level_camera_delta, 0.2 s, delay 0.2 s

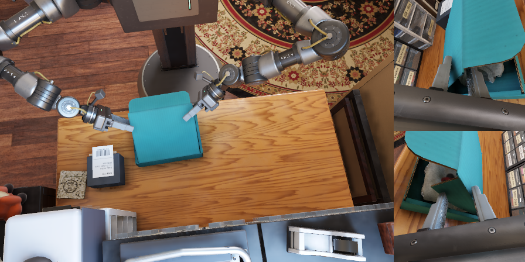R -267 1025 332, 84 52 -14, 32 -69 -65, 40. L -62 1018 365, -74 46 -49, 1 74 67, 25. Base. Camera 1160, -3 96 29, 100 3 0

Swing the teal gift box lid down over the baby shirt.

R500516507490500498499 L499517508493502497503 B500500500
